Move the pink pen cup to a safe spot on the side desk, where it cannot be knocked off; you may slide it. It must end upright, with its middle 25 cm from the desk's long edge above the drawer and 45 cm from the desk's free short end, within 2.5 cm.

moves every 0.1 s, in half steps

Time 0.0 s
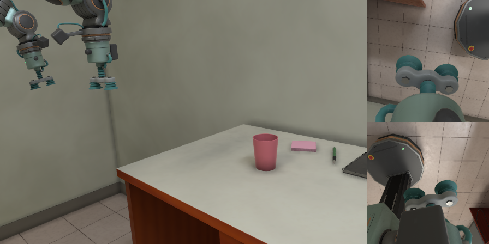C514 R452525441501600500587500451040e377451427 L389529505517598497420512442040e305463505

hold
R505500504
R512502507498498499500
R525506517497494497500
R540508528494492493500
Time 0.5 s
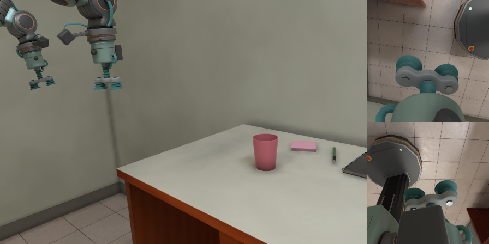C514 R455526444502600499588498453040e380452429 L389529505517598497420513442040e305463505

R555512539493490491500
R566518548491486490500
R575524559490484489500
R579528565490482489500
R582530568490482487500
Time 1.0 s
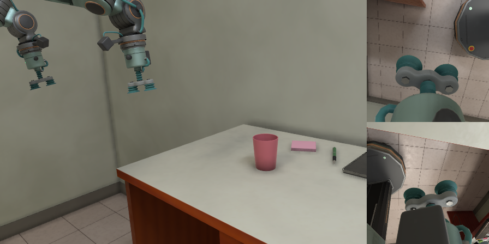C514 R473531458511599491593486466040e393457441 L389530505517598497420513441040e305463505

R580532567489482484500
R578536567489482484500
R577538568489482486500
R577540568490482487500
R576542566490482487500
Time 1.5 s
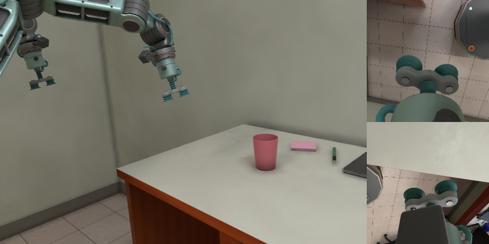C514 R494541476524596484595473483040e408469455 L389530505518598497420513441040e305463505

R576546566489482486500
R574548565489482486500
R575550563491482485500
R575552559491480485500
R576556555489480484500
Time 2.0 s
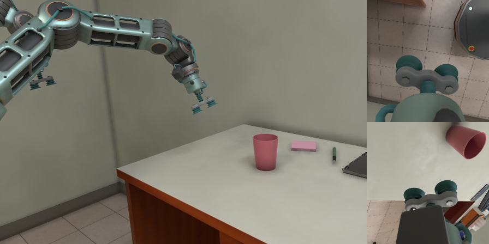C514 R513554492538590479592462501040e423488465 L389529505518598497420513441040e305463505

R575558552489482486500
R575562548489482486500
R578566541489482486500
R577568529490482487500
R573568518490482487500
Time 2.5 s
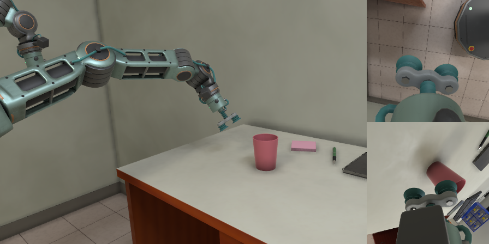C514 R532571502550583477586453520040e441513466 L389530505518598497420513441040e305463505

R563562506492484488500
R552552496494486489500
R539538491495490491500
R526526491496492494500
R514514493
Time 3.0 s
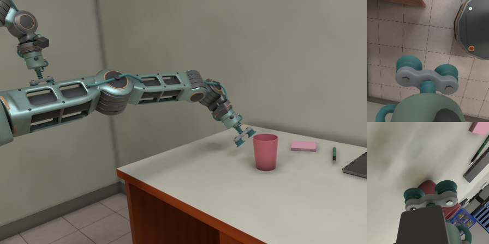C514 R543582501558578478580449530040e451531461 L389529505517598497420512441040e305463505

hold
hold
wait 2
R500500500
R502506496
R506512492
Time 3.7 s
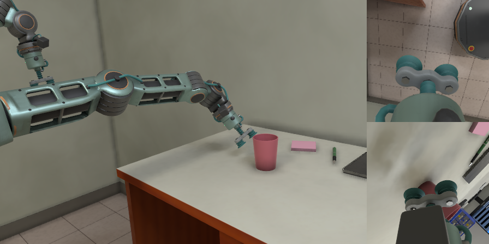C514 R543583501558578478580449530040e451532461 L389529505517598497420512441040e305463505

R512522483499500502500
R517528475498498504500
R521526468
R521518466499498502500
R517510466
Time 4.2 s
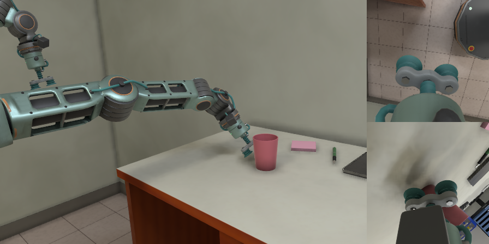C514 R548588494557579478581450532040e454535457 L389530505517598497420512441040e305463505

R511504470499500502500
R506500476
R505498478
R506498481
R507498479
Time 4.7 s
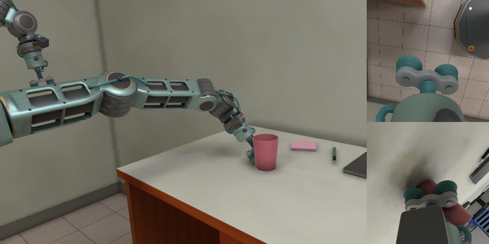C514 R550589488557579478581451532040e454532458 L389529505517598497420512441040e305463505

R509500474497502501500
R509500469
R511500459
R514498452499502502500
R518500443497504501500
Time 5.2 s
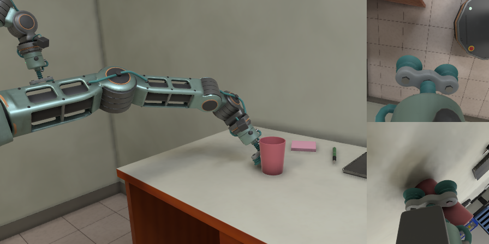C514 R553589479556580476582452532040e454529457 L389530505517598497420512441040e305463505

R520502439497504501500
R516500444499502502500
R514498452499502502500
R511498459
R510500467497502501500
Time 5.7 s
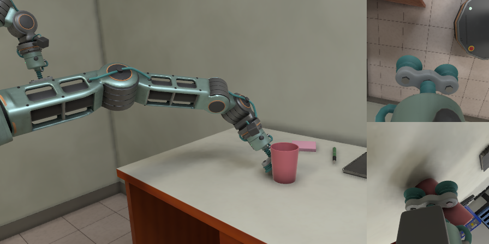C514 R557589465554580474583454530040e457527454 L389529505517598497420512441040e305463505

R507500479
R505502485
R501500492
hold
hold
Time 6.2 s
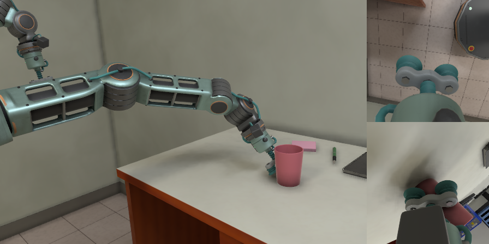C514 R558589462554580473584454530040e458527453 L389529505517598497420512441040e305463505

hold
R497498507
R493494517
R485488530
R479480539
R472464545
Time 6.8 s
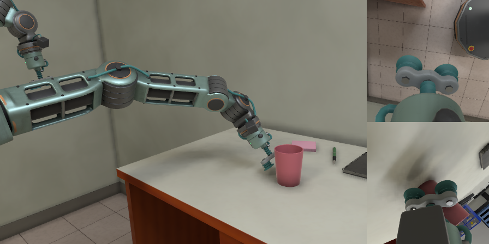C514 R556587467554580473584454530040e455525455 L389530505517598497420512441040e305463505

R467450547
R462440542
R463434536
R466430529
R470430524
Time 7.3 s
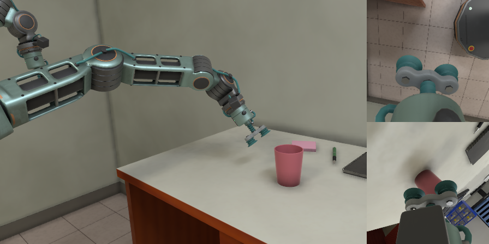C514 R547572477554580473583454530040e447514462 L389530505517598497420512441040e305463505

R475438517
R479448513
R485462509
R489476504
R495488502
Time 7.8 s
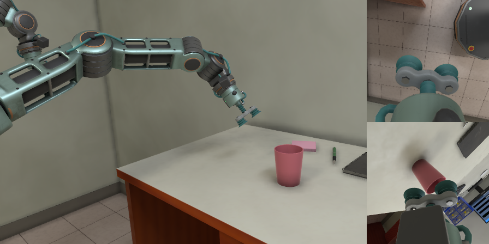C514 R542559480554580473584454530040e442506463 L389529505517598497420512441040e305463505

hold
hold
hold
hold
hold
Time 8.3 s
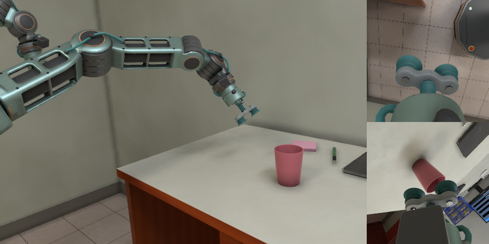C514 R541559481554580473584454530040e442506463 L389529505517598497420512441040e305463505

hold
hold
hold
hold
hold
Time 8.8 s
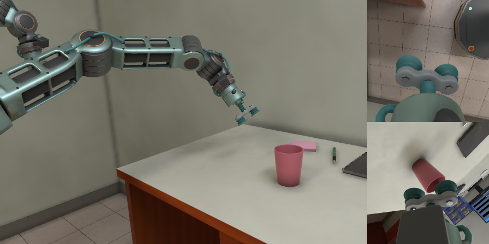C514 R541559481554580473584454530040e442506463 L389529505517598497420512441040e305463505

done
